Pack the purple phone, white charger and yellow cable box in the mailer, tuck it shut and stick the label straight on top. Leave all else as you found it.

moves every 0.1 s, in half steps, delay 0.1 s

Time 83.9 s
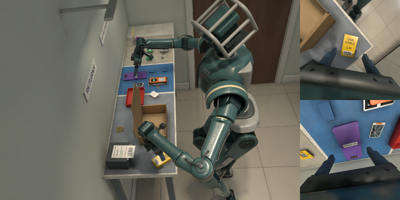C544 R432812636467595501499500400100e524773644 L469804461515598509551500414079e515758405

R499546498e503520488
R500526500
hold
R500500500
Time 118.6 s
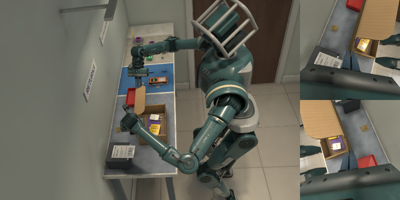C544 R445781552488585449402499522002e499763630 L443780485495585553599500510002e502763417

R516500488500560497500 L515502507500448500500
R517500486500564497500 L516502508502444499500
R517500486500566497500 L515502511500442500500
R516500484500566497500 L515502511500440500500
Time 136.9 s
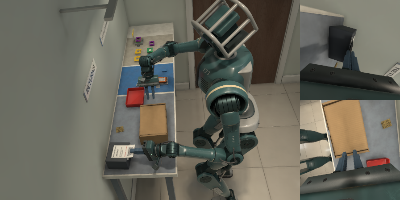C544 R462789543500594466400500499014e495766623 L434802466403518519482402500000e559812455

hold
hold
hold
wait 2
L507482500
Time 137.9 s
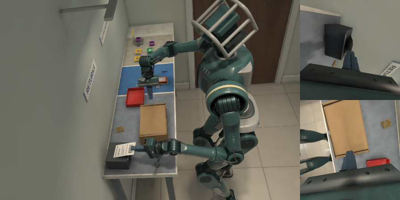C544 R462789543500594466400500499000e495765623 L437796466404518519482402500000e560811456

L519464523499516508500
L516480550496532518500
L522490575493544525500e514456382
L528496591490552520500e489432351
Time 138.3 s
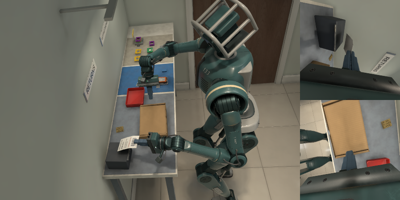C544 R462789543500594466400500499000e495765623 L442788473406511534490401505000e563807441

L534498596485560513500e452408337
L538498598481562504500e419392349
L539502592480562497500e403396385
L540504580483560493500e412428435
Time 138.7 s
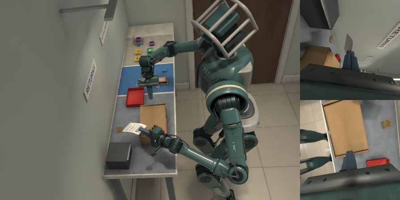C544 R462789543500594466400500499000e495765623 L448787490424508564502401515000e554793417

L538502566487558489500e431472483
L537500555493560487500
L535500539500562483500
L532502524503562480500
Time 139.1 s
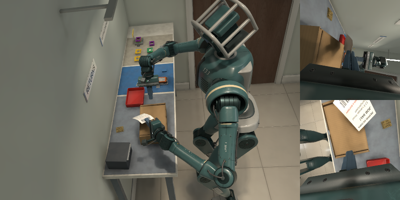C544 R462789543500594466400500499000e495765623 L456787505457519588504403523000e539784411

L527502513506560481500
L522506506508550484500
L516510501507536490500
L510510500504520495500
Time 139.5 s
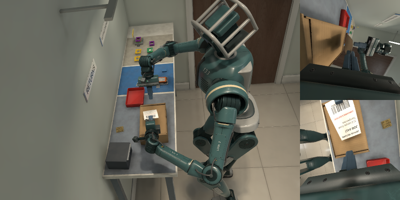C544 R462789543500594466400500499000e495765623 L462788508502517599500401517000e526788419

hold
hold
L500500500
hold
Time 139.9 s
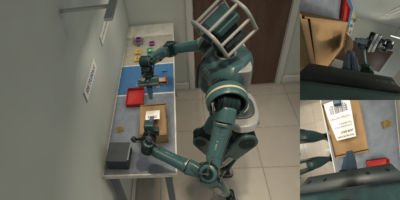C544 R462789543500594466400500499000e495765623 L463789508508516598500401516000e525788420

R501506487 L497512500497500500500
R500514473 L494526502
R502522462 L493536500496502501500
R504524458 L495538496496502501500
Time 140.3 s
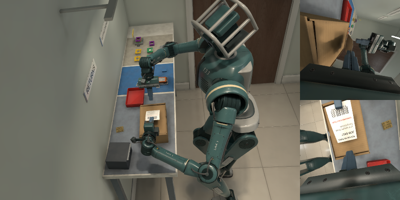C544 R462791539500594466400500499000e494767620 L462793509509517598499401517000e524789421

R503526456 L495536494494500502500
R501526457 L499534491494500499500
R500532463 L500522493
R501538467 L500510497497500500500
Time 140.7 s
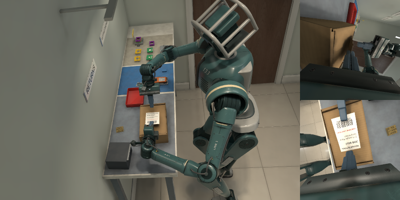C544 R462796531500594466400500499000e492769615 L461799507509520597500402521000e524790421

R502540479
R500536490
R499526496
hold
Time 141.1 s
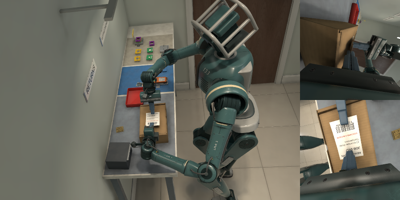C544 R462804526500594466400500499000e493772611 L462800507509522597500402522000e524789421

hold
hold
hold
L500496500502500499514
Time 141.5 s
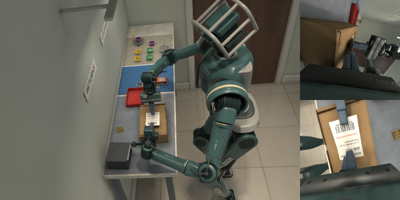C544 R462804526500594466400500499000e493772611 L462800507509522597500402522000e524789421

L500492500
L499494498
L498496494
L498496480
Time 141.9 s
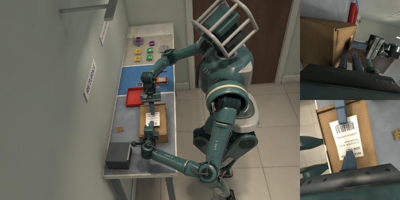C544 R462804526500594466400500499000e493772611 L462799507509521597500402521014e524789421

R498510501 L495490462
L494482443
R498508501 L495474437503500500500
R498498501 L500470441504500499500
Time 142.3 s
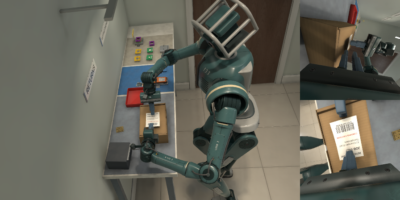C544 R462804526500594466400500499000e493772611 L461797500509521597500402521014e525787418

R499486498 L507464451504500499500
R500480483 L519454464e522482476
R502482464 L530446473504502499500e526480474
R502496454 L531452478504502499500e526480474
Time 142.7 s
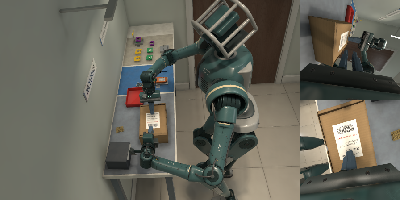C544 R462802525500594466400500499000e491771610 L462789490509519598500402519014e529783412

R500508456 L523466484503500500500
R500520473 L513480493
R500526490
R500520500 L500500500
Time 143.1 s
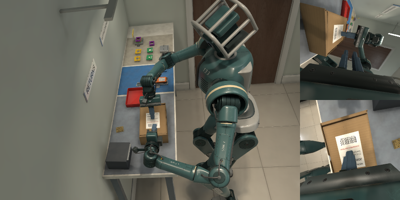C544 R462803517500594466400500499000e489772603 L467782486509517598500401517014e533779408

R500508500
R500498500
R500486497
R500480483
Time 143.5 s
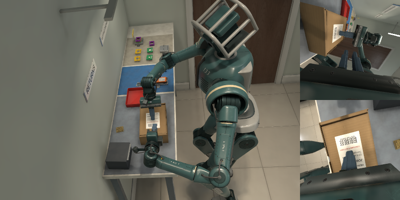C544 R462804516500594466400500499000e489772603 L467782486509517598500401517014e533779408

R500482466
R502496454
R501508457
R500520473
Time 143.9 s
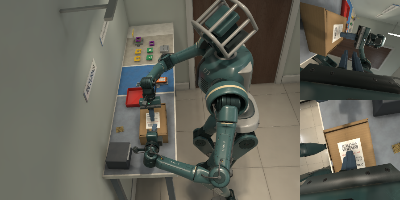C544 R462801510500594466400500499000e487770597 L467782486509517598500401517014e533779408

R499526491
R500520500
hold
hold
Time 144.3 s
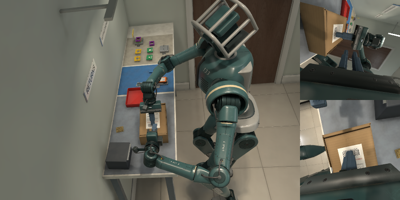C544 R462804507500594466400499499000e487771595 L468781486509517598500401517014e533779408

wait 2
R500494500502500499540 L500500500500500500536
R500478503502500499540e497494495
R500458507500500500540
R504448516500500500540 L500500500
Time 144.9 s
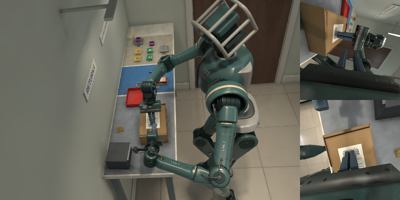C544 R462802507500594466400500499008e487771594 L467782486509517598500401517025e533779408

R508442539500500500533
R513440559
R518440580
R521440588
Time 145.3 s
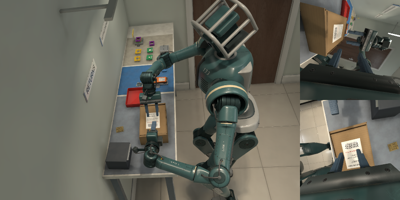C544 R464791514500594466400500499044e486767600 L467782486509517598500401517050e533779408

R521442591
R521446588e518462580
R517456572e517462569
R512468551
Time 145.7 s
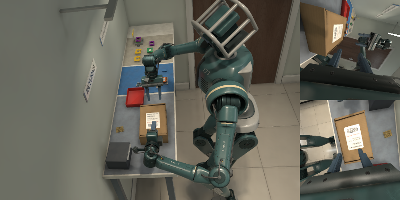C544 R468778533500594466400500500050e489761616 L467782486509517598500401517050e533779408

R506484525
R503496508
hold
hold
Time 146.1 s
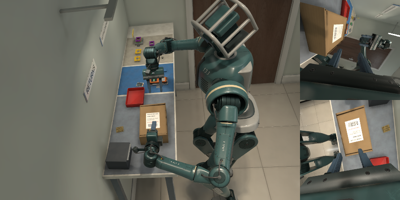C544 R470774540500594466400500499050e491758622 L467782486509517598500401517050e533779408

hold
hold
hold
hold
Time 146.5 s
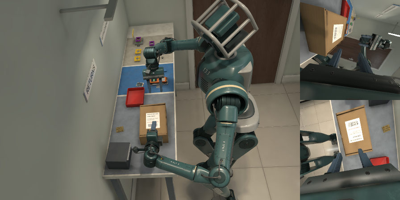C544 R470774539500594466400500499050e491758622 L467782486509517598500401517050e533779408

hold
hold
hold
hold
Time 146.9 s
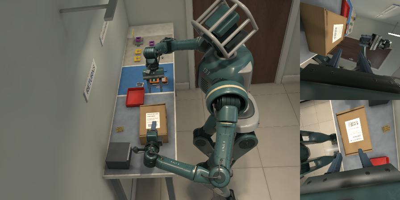C544 R470774539500594466400500499050e491758622 L467782486509517598500401517050e533779408

done
